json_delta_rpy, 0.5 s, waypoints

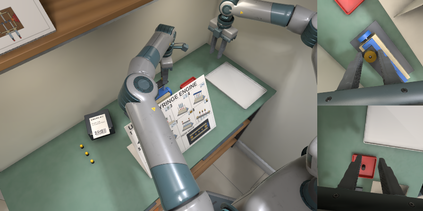R 719 -326 220, 0 1 -100, -98 -18 0, 38. L 737 -34 174, 0 0 -100, -94 35 0, 35. Base. Camera 138 333 977, 49 -27 -83, -49 -87 0

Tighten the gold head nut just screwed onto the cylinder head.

{"right": {"position": {"x": 0.0, "y": 0.3, "z": 0.0}}, "left": {"position": {"x": -0.7, "y": 0.0, "z": 0.8}, "rotation": {"roll": 0.2, "pitch": 0.0, "yaw": 46.1}}, "base": {"forward": 0.1, "left": -0.1, "turn_left": 0.0}}
